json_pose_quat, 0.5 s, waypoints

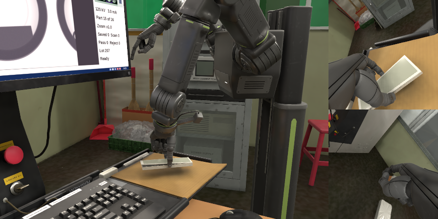R 408 56 409, 0 0 -100, 100 0 0, 0, tips 28 66 79, 25 92 102, 5 34 54, -8 32 49, -19 32 46. L 355 315 137, -2 14 -99, -9 99 14, 23, tips 13 -15 104, 13 -65 105, 5 -37 56, -8 -35 50, -18 -34 45. Camera 419 1076 468, -7 -97 -23, -100 7 0
{"right": {"position": [0.408, 0.056, 0.409], "rotation": [0.000, -0.708, -0.706, 0.001], "gripper": 0.000, "thumb": [0.028, 0.066, 0.079], "index": [0.025, 0.092, 0.102], "middle": [0.005, 0.034, 0.054], "ring": [-0.008, 0.032, 0.049], "little": [-0.019, 0.032, 0.046]}, "left": {"position": [0.355, 0.315, 0.137], "rotation": [0.007, 0.048, -0.996, -0.069], "gripper": 0.023, "thumb": [0.013, -0.015, 0.104], "index": [0.013, -0.065, 0.105], "middle": [0.005, -0.037, 0.056], "ring": [-0.008, -0.035, 0.050], "little": [-0.018, -0.034, 0.045]}}

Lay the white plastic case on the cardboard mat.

{"right": {"position": [0.408, 0.058, 0.405], "rotation": [0.003, -0.703, -0.711, 0.001]}, "left": {"position": [0.344, 0.299, 0.132], "rotation": [-0.002, -0.150, -0.987, -0.059], "gripper": 0.008, "thumb": [0.013, -0.020, 0.103], "index": [0.013, -0.059, 0.104]}}
